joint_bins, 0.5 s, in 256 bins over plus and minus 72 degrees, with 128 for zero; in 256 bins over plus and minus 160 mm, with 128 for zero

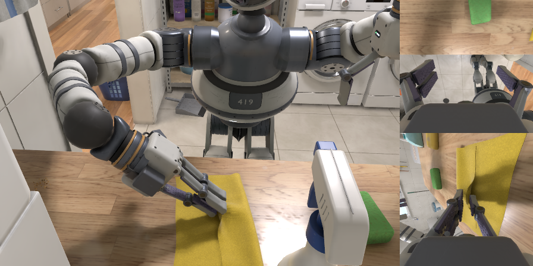R joints 121 37 88 70 -40 -68 22, 531 -74 941, 3 78 -62, 8 -62 -78, 14. L joints 160 38 74 85 -54 -108 48, 397 208 1060, 0 0 -100, 0 -100 0, 120. Torso joints 384. Camera 903 -60 1354, -81 -7 -59, -8 100 -1

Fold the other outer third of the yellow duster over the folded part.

145 117 123 130 100 114 101 59 128 128 128 128 128 128 128 255 128
